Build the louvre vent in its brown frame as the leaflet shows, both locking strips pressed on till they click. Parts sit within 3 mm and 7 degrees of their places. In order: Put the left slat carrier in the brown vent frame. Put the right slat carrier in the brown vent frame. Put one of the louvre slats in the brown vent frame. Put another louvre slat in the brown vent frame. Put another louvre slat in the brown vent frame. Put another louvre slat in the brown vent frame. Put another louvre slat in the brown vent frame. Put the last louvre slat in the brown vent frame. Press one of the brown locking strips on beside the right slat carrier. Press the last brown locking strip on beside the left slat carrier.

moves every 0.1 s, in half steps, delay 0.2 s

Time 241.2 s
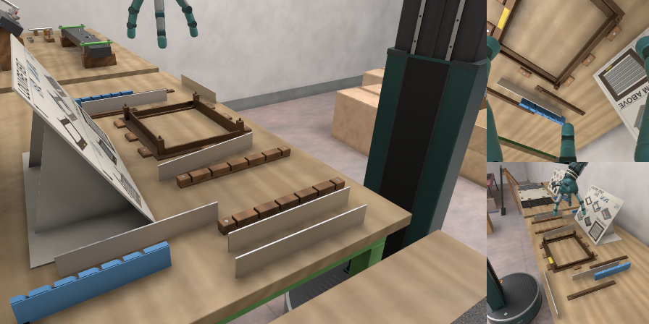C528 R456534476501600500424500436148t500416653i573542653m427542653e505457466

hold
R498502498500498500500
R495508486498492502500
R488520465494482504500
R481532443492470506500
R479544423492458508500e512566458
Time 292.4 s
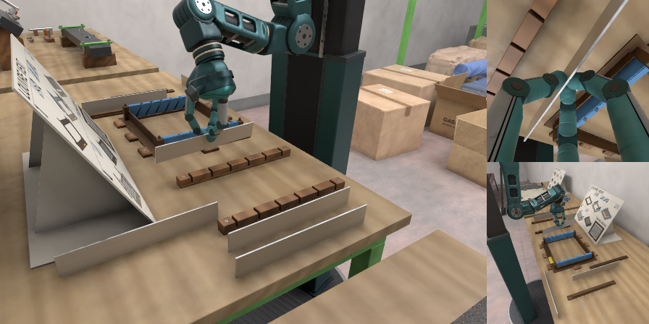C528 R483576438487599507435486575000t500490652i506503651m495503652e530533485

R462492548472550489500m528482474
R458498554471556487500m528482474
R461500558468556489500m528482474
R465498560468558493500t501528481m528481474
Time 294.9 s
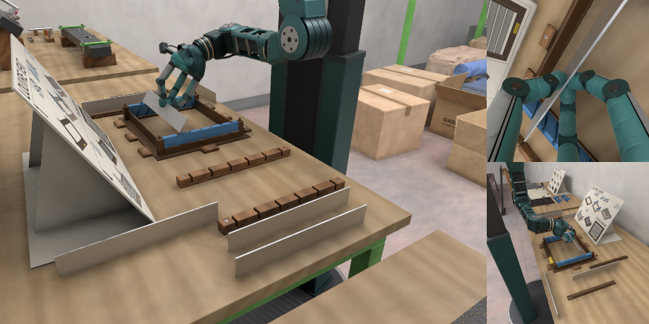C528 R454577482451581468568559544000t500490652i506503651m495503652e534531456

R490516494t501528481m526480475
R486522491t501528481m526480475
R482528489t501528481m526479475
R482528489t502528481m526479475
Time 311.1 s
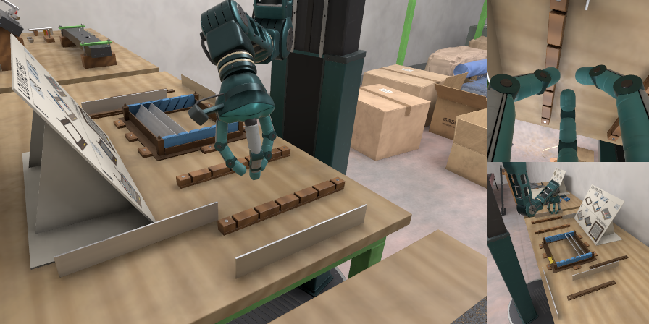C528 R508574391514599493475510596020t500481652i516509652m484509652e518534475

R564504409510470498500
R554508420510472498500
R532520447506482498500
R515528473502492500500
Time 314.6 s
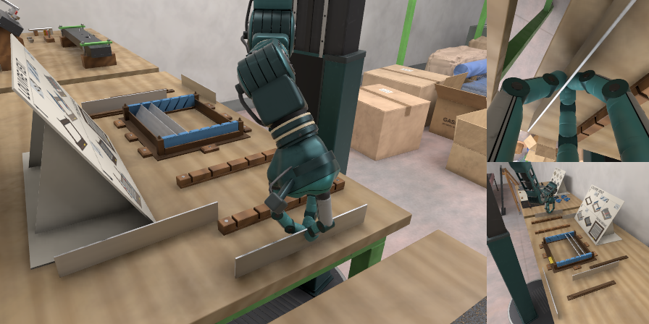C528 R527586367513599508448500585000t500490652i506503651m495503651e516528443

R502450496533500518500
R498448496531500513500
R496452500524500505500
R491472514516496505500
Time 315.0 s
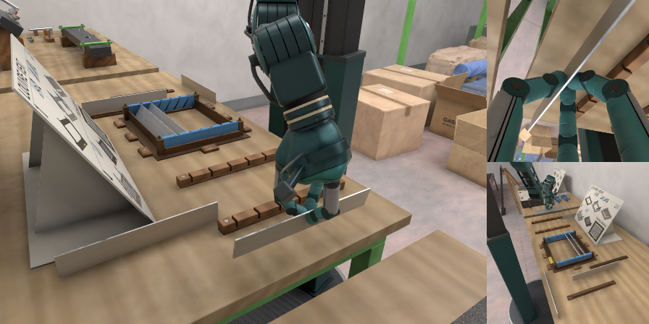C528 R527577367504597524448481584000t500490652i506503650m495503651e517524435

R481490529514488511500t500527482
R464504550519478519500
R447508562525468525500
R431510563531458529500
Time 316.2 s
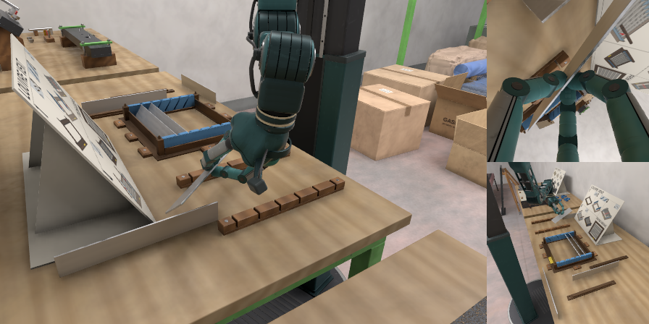C528 R487575399432563537439423519000t500490652i506503650m495503651e518528444

R421498599500472496500
R429496603500474492500
R433496605500476490500
R439496609501474488500
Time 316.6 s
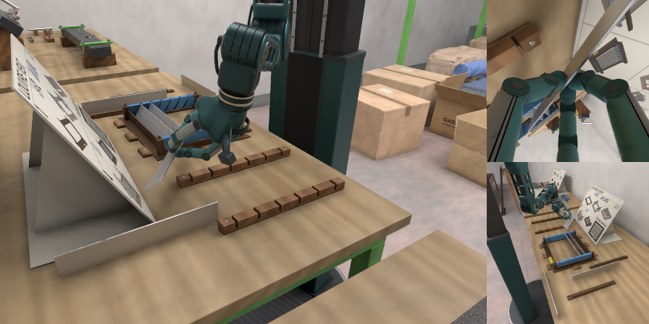C528 R469575418425563521436423505000t500490652i506503650m495503651e517534467

R445496612501474488500
R453496616503474488500
R457496616503472488500
R463496614503472488500
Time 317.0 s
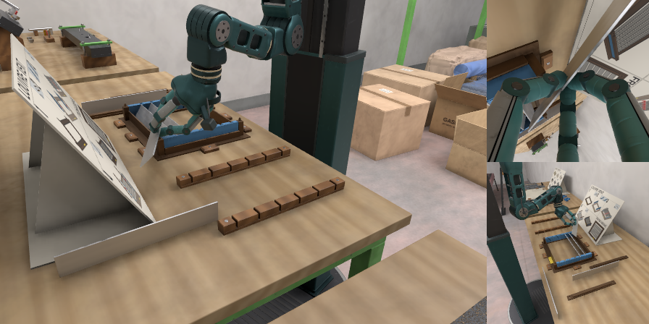C528 R456575440429570506430429492000t500490652i506503650m495503651e524534484

R469496611502474490500
R491496600504476492500
R520496589504478492500
R554498581504482494500
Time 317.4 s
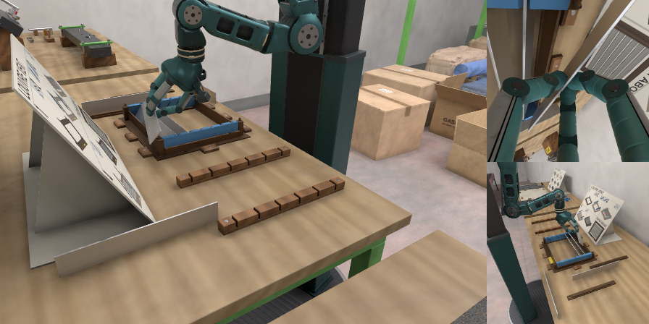C528 R449574464435576493427436476000t500490652i506503650m495503651e535533482

R579498576504484494500
R581496572504484494500
R563492565504484496500
R532496549506486496500
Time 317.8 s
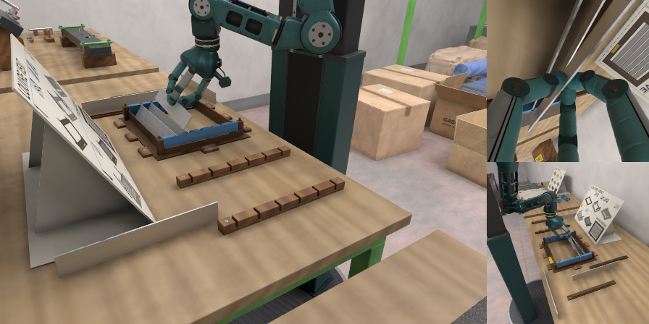C528 R461573480441579485428440465000t500490652i506503650m495503651e545530474

R505504532504490496500
R485514513502496498500
R482520499502500500500
R488516493
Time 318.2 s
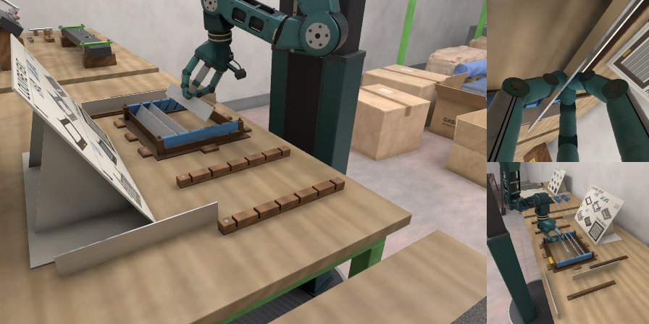C528 R467573489444581481431443457000t500490652i506503650m495503651e545529464

hold
R500500500
hold
hold
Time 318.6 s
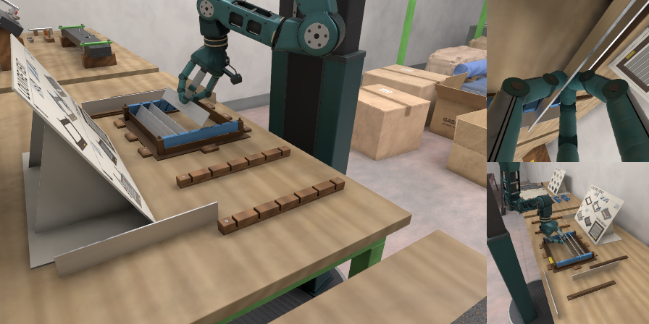C528 R465576488444581482431443456000t500490652i506503650m495503651e544530465

hold
hold
R500500502
hold
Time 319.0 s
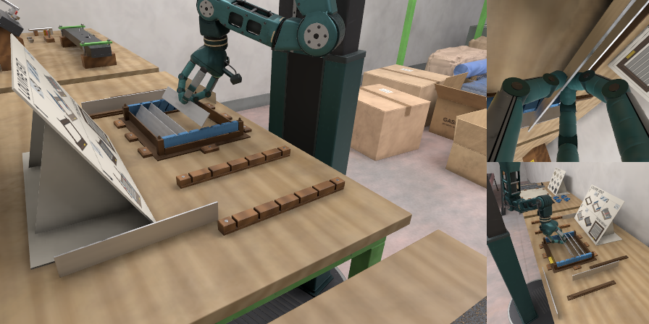C528 R464576489444581482431443456000t500490652i506503650m495503651e544530465

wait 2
R500500500
R498502498502498500500
R496508496
R494512494
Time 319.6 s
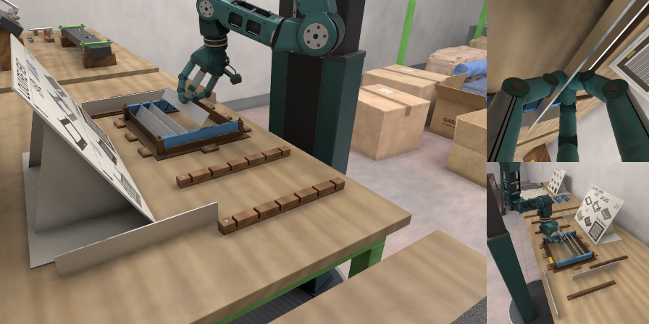C528 R464576489444581482431443456000t500490652i506503650m495503651e544530465

R492514494
R488516493
R484522491
R482528489
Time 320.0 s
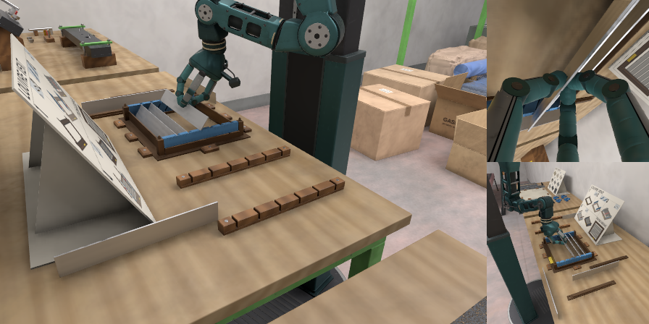C528 R463578488444581483431443455000t500490652i506503650m495503651e544530467

R484528489
R486524491
R492514494
hold
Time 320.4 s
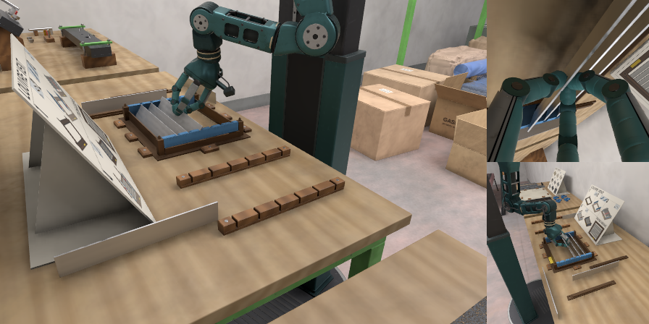C528 R460584486444581483431443455000t500490652i506503650m495503651e543531469

hold
hold
Rt500515492i484491489m516491488
Rt500500499i499500500m501500500
Rt500499500i501500500m499500500
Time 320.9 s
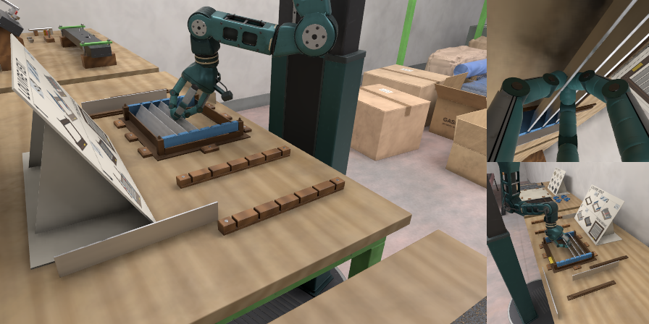C528 R459585485444581483431443455000t500490652i506503650m495503651e543531470

Rt500499500i501501500m499501500
Rt500499499i501501499m499501499
Rt500498499i502501499m498501499
Rt500496499i505503500m494503500
Rt500497500i506504501m493504500
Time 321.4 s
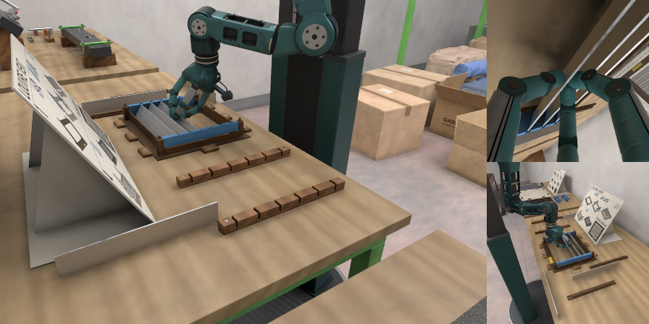C528 R459585485444581483431443455004t500486653i508505651m492505652e543531470

Rt500499500i506503502m495503501
Ri502501502
R504492502m500500501
R512478505500500498500
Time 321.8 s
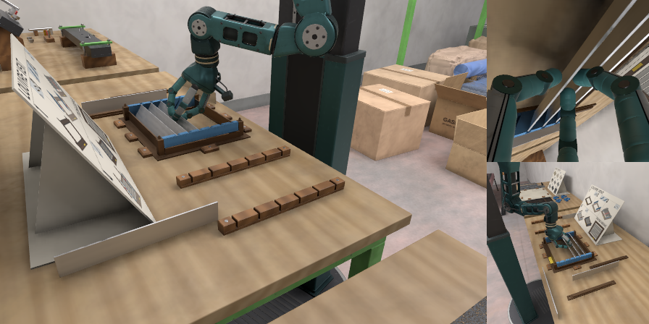C528 R459585485444581483431443455015t500484652i514508652m486508652e543531470

R516462509t500497500i502501499m498501500
R513450515502500496500i503502500
R508454534506500492500
R503474566511500488500
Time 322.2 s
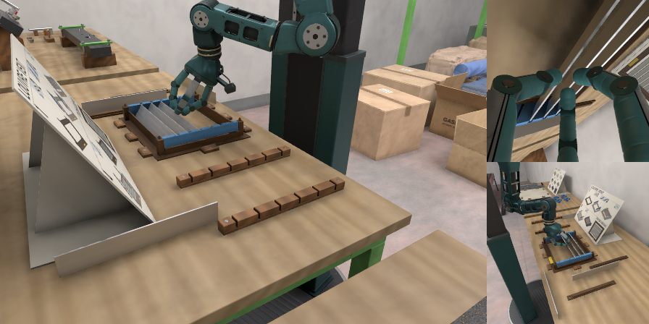C528 R461580486445582483430444455017t500483652i514508652m486508652e543530469

R502492594513500487500
R503500612515500485500
R502502622517500483500
R502502624517500479500
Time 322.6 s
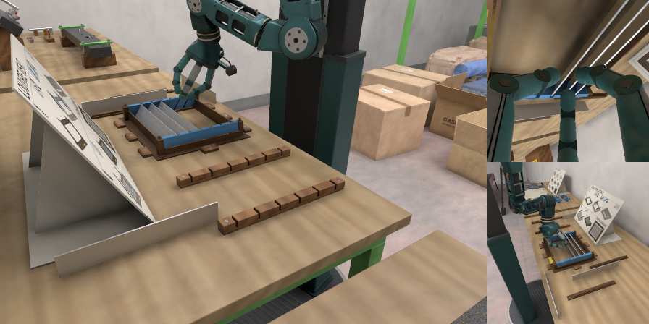C528 R462575502452587489426453451021t500481652i516509653m484509652e535532468

R500500624517502475500
R498496626515502473500
R496494626515504471500
R496494624513504469500
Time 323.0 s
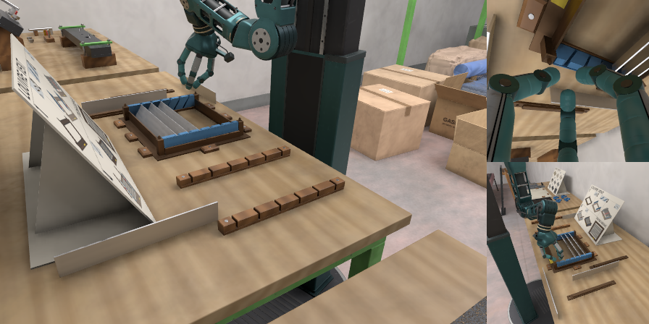C528 R463575528466594499420471447021t500481652i516510653m484509652e519534476

R497498616513502471500
R497502602513500475500
R499514572511500482500
R500528540508500490500
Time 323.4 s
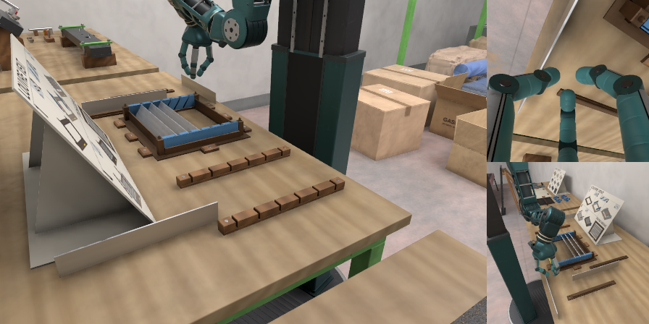C528 R463575553486599508416492447021t500481652i516510653m484509652e503532492

R501528516
R500516504
hold
hold
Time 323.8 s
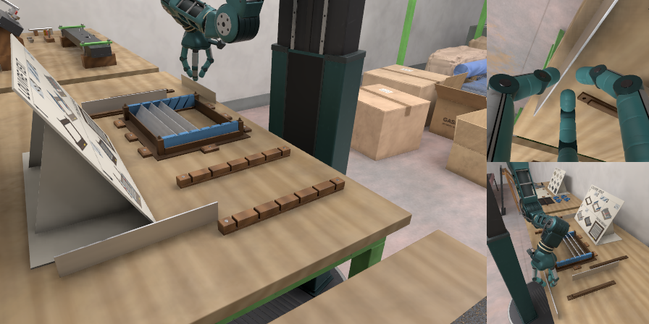C528 R463579561492599512416500446021t500481652i516510653m484509652e498529498

hold
R500514498
R500528498
R500534498
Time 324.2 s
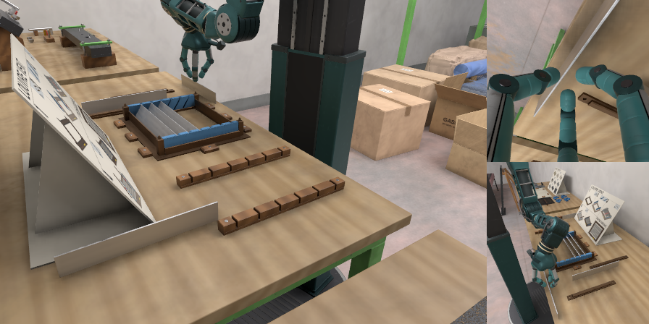C528 R463580561492599513415500447021t500481652i516510653m484509652e498529497

R500530498
R500520500
hold
hold
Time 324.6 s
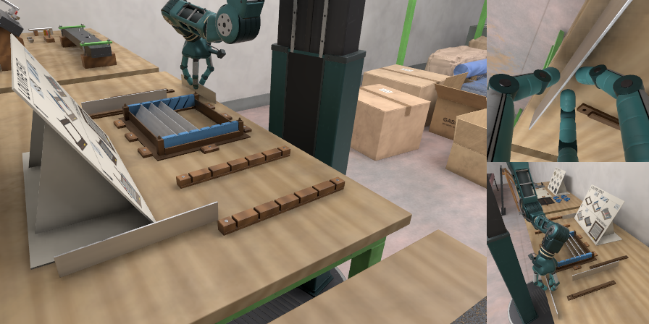C528 R463586561492599512415500447021t500481652i516510653m484509652e499529497

Rt500502500i497498499m502499500
Rt500504500i495497499m504498500
Rt500504500i495497500
Rt500504500i496498500m504498500
Rt500504500i496498500m504498500
Rt500504500i496497500m504498500
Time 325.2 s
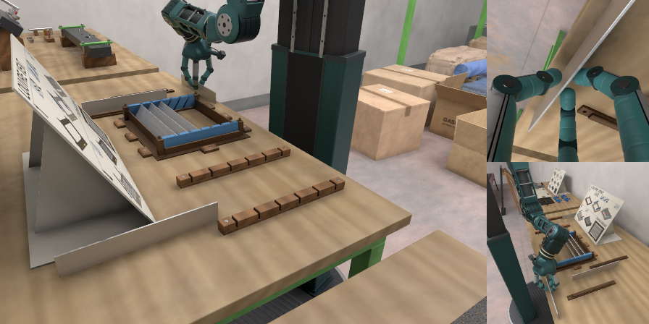C528 R463587561492599513416500447014t500484652i513507652m487508652e499529497

Rt500504500i496498500m504497500
Rt500499500i496497500m505497500
Rt500499500i500500499m505497500
Rt500502499i498499499m502499499
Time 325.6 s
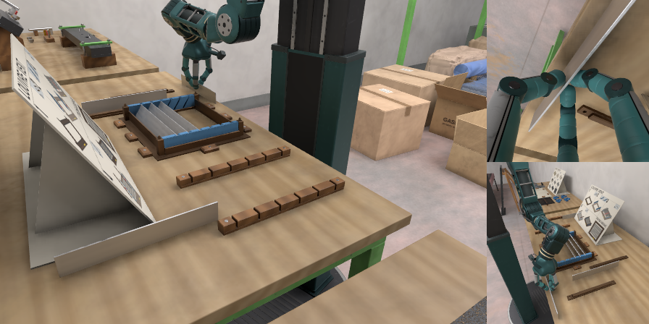C528 R463587561492599513416500447006t500488652i510506653m490506653e499529497

Rt500513494i487492491m512493491
Rt500523487i475485481m523486481
Rt500528482i469482472m530482472
Rm529483474
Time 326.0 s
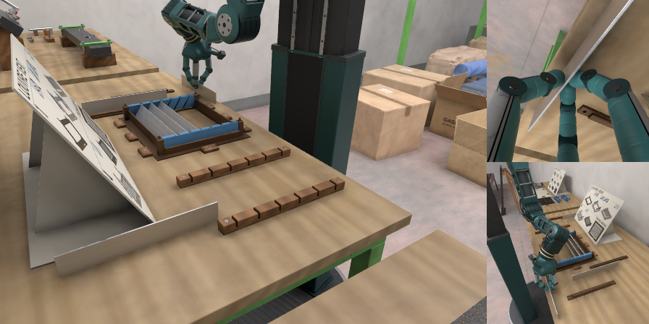C528 R463587561492599513416500447002t500488652i507504652m493504652e499529497

Rt500526483m530483473
hold
hold
R500482500
R500462498
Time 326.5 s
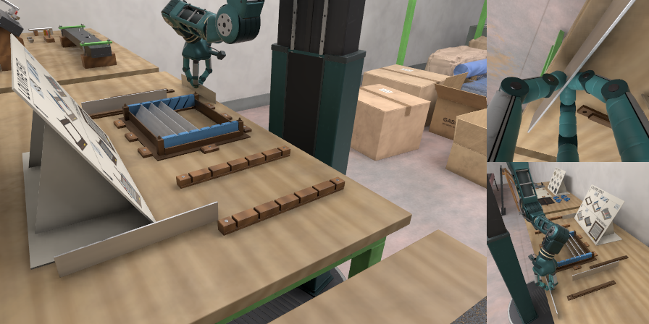C528 R463587561492599513416500447000t500490652i505503651m495503651e499529497

R500440498500500502500
R500428490
R505440470496500508500
R511462444493500516500
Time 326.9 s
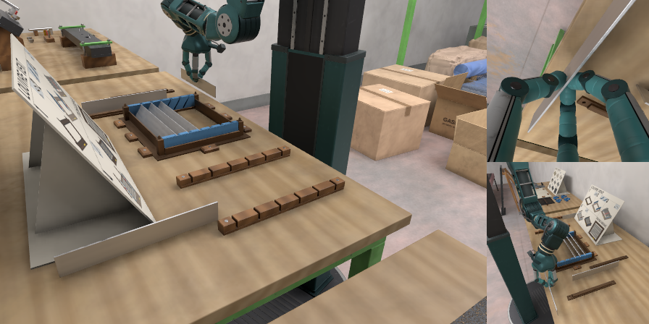C528 R463579561492599513415500447000t500490652i505503651m495503651e499529497

R518486417491498526500
R523498397489496530500
R525504385487496531500
R523504383485496529500
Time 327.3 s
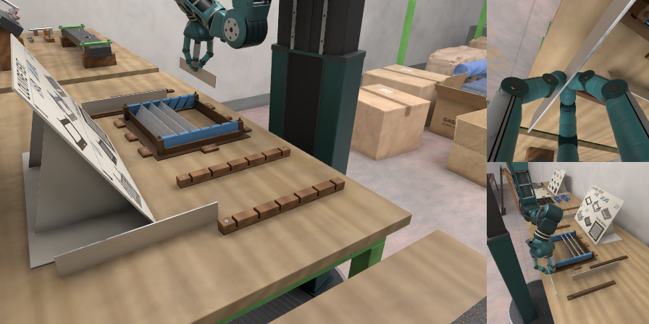C528 R464571550481598509416488446000t500490652i505503651m495503651e505532490

R519504385483498525500
R513506386481500523500
R513506384479500521500
R511504384479500519500
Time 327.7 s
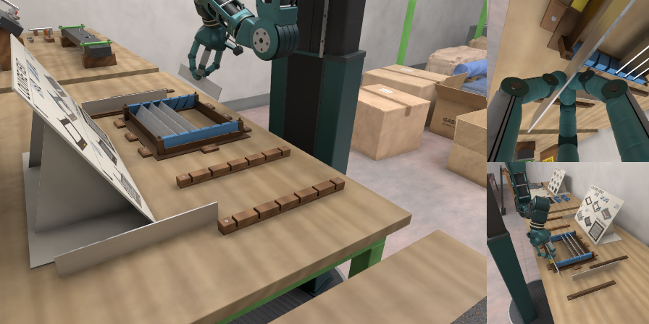C528 R469571526461592498422466447000t500490652i505503651m495503651e522534473

R511506396481500517500
R506512410483500515500
R497520440489500512500
R489524467494500508500
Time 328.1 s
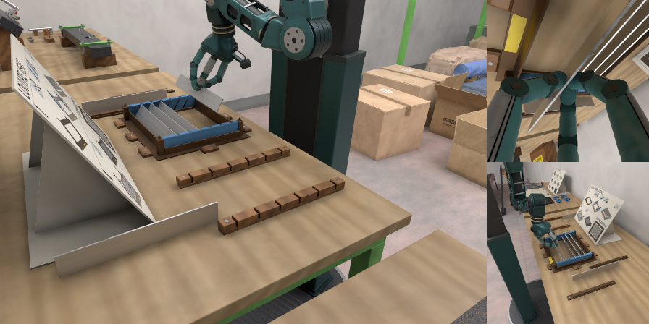C528 R472572502449585486428449453000t500490652i505503651m495503651e538531461

R491516488
hold
hold
R500500500
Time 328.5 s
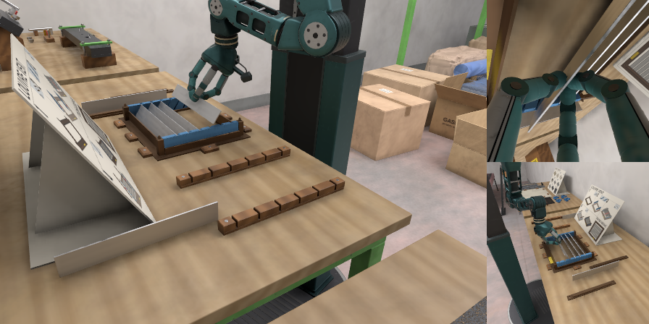C528 R471576493444581482431442456000t500490652i505503651m495503651e545528459

hold
R498502500502500498500
R496506498
R494510496
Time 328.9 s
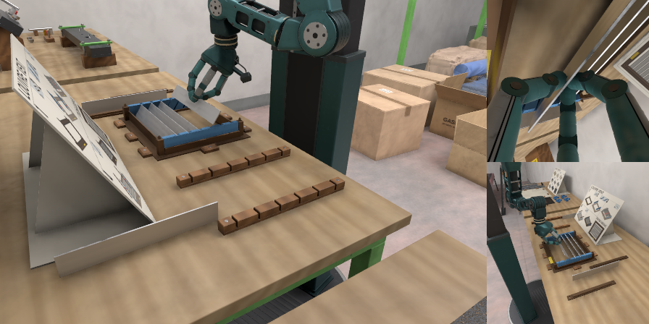C528 R471576493444581482431442456000t500490652i505503651m495503651e545528459

R494512496500500498500
R492514496
R490516494
R486522491
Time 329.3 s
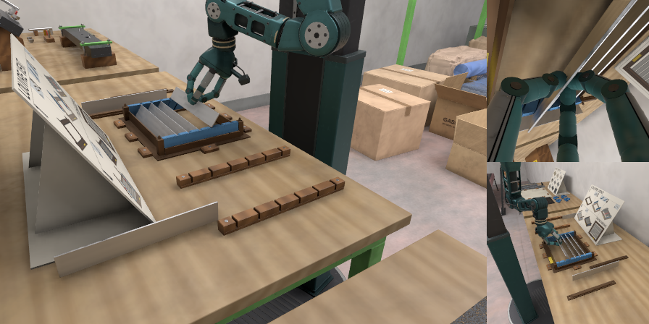C528 R469578492445582482430444456000t500490652i505503651m495503651e545529461

R482528489
R482528489
R486524491
R492514496
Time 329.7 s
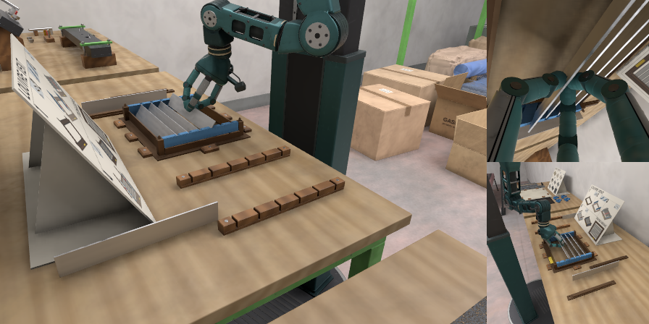C528 R467582490445582482430444456000t500490652i505503651m495503651e545529463

R498504498
hold
hold
Rt500520488i477487482m523487481
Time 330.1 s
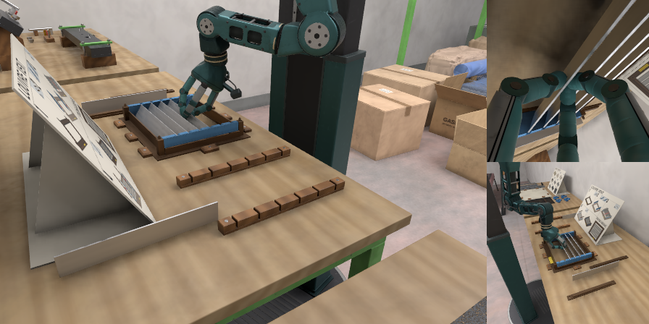C528 R465586489445582482430444456000t500490652i505503651m495503651e545530465

Rt500507497i491495495m509495495
Rt500499500i501500500m499500500
Rt500499500
Rt500499499i501501499m499501499
R500502500t500498499i502501499m499501499
Rt500497499i503502499m497502499
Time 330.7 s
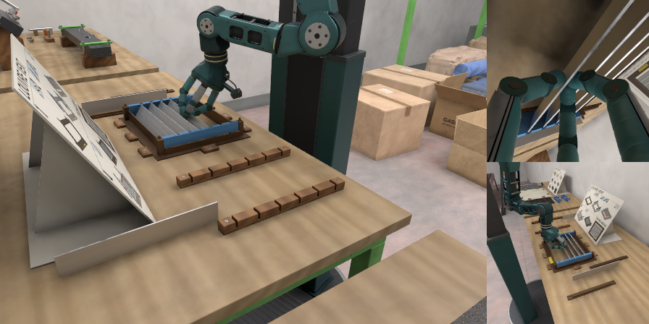C528 R465586489445582482430444456002t500488653i507504652m493504652e545530465

Rt500497500
R502498500t500499500
R510486502t500501500
R516470507
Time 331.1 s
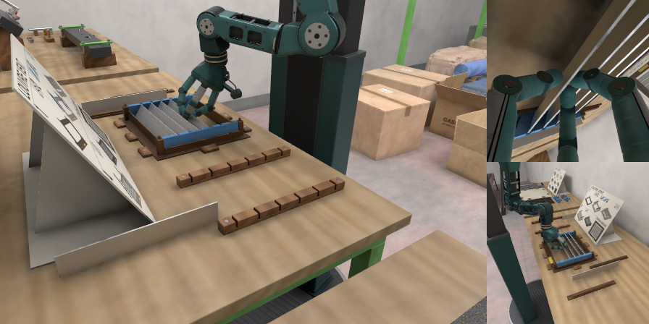C528 R465586489445582482430444456009t500484652i510506650m490506651e545530465

R512454509502496500500
R500450510504492500500t500497500i504502501m495503501
R473462521510478498500t500496501i505503502
R450478534516462497500
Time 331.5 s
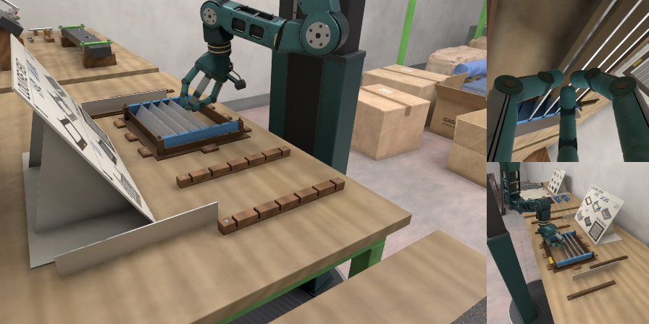C528 R467579490446582482431444454009t500485652i510506650m490506651e545529463

R434490543520448495500i503502501m497502501
R426496549524442493500
R424498551526440493500
R426498549526440493500
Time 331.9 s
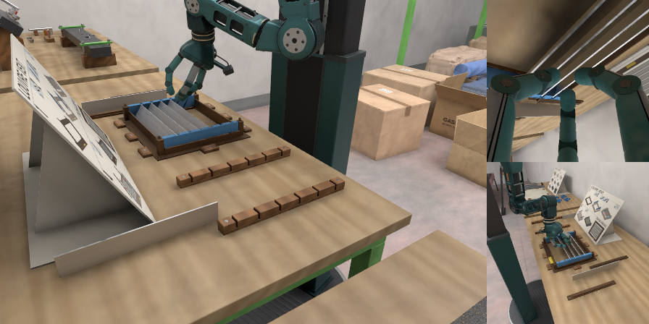C528 R459575496452585478444451433019t500482652i515509652m485509652e534533469

R426498549526440495500
R426498549526440495500
R426498549528440495500
R424498549528440495500
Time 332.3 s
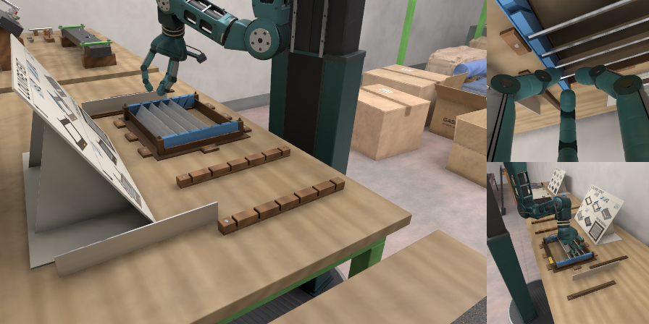C528 R441574507468592476483470406020t500482652i516509652m484509652e516534478

R426498549526440495500
R428498547526442495500
R434502543524446495500
R442510537520452497500
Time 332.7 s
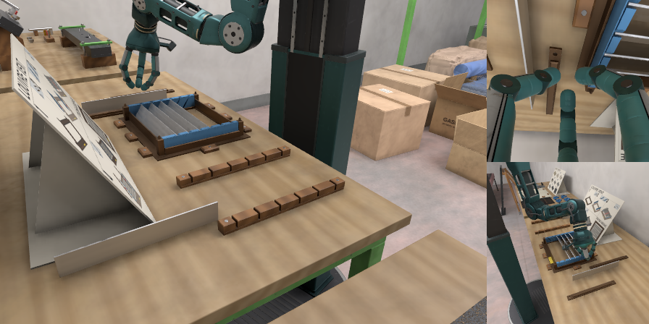C528 R425574518482597483525488404020t500482652i516509652m484509652e501532484

R463522524514468499500
R481530511508486500500
R496522502
R500508500500500502500
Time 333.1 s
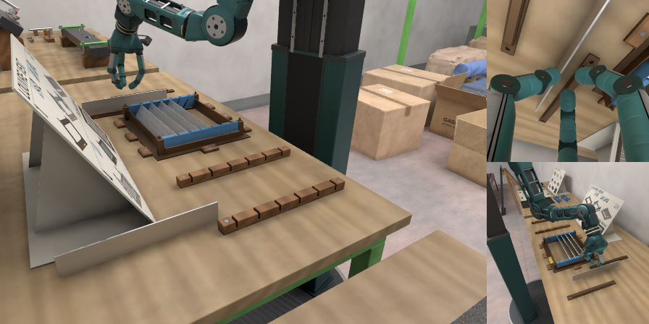C528 R415577525488599491552499415020t500482652i516509652m484509652e491529488

hold
hold
R502514500
R502528500
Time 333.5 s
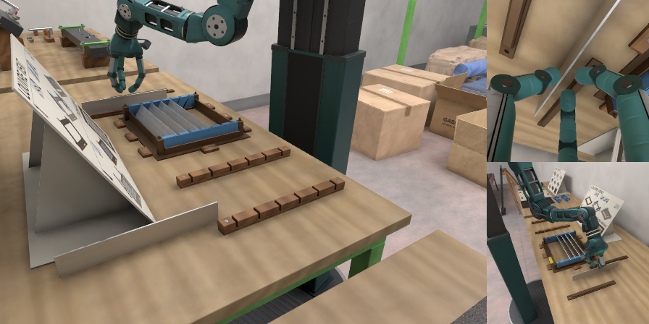C528 R414579525488599492553499415020t500482652i516509652m484509652e491529488

R504534500502500500500
R502532498
R502520498
hold
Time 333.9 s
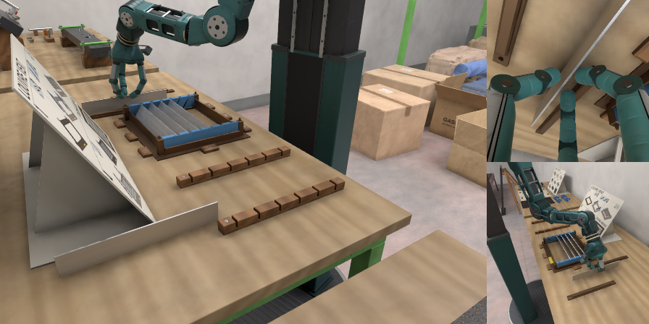C528 R415585525488599493553500415020t500482652i516509652m484509652e492529488

R500500500
Rt500503500i498499500m502499500
Rt500505500i496498500m504498500
R500500500t500505500
Rt500505500i496498500m504498500
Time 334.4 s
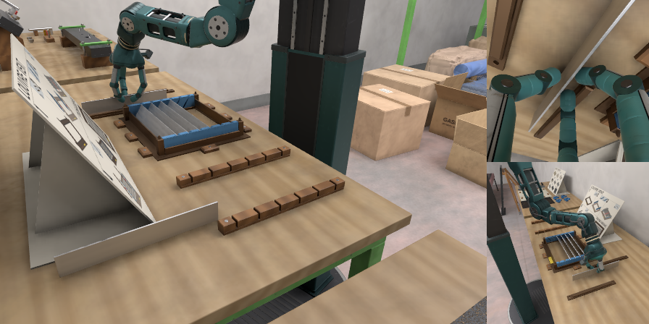C528 R415586525487599493553500415018t500483653i515509652m484509652e492529488

Rt500505500i496498500m504498500
Rt500505500i496498500m504498500
Rt500501500i496497500m504497500
Ri500500499m505497500
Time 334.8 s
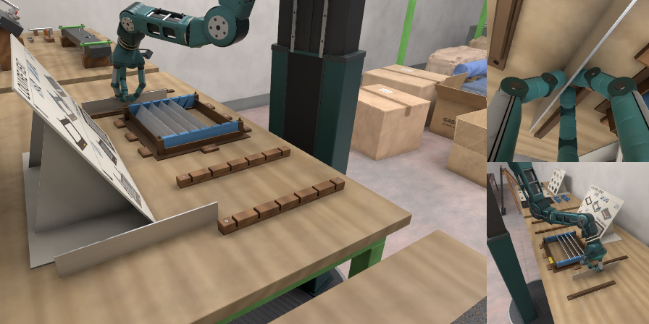C528 R415587525487599493553500415008t500489653i511506653m489507653e492529488

Rt500500499i501500499m506497499
Rm506497499
Rt500512494i486492493m513493491
Rt500522488i474485483m524486481
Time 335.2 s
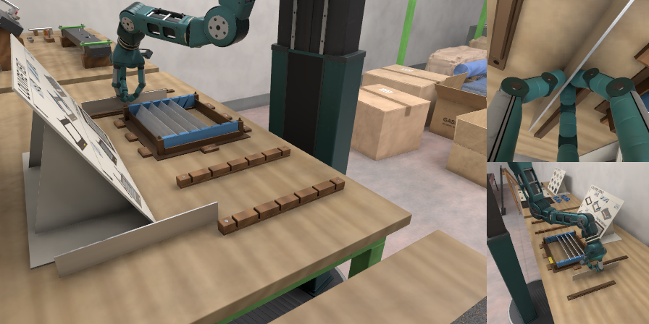C528 R415586525487599493553500415005t500488653i510506652m492505653e492529488

Rt500529481i468481473m530482471
Rm529483473
Ri471483475m529483473
Rt500527482
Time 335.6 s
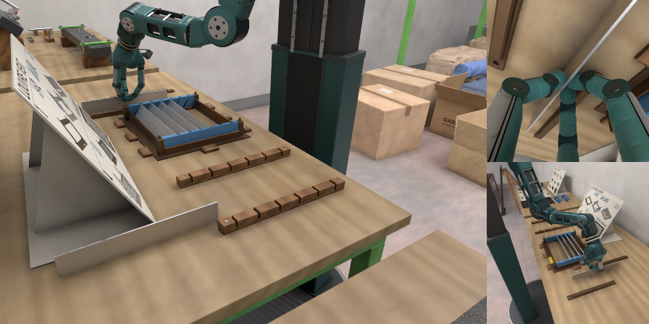C528 R415587525487599493553500415000t500490652i506503650m495503651e492529488

hold
R500496500
R500482500
R500464500
R504444498498502502500
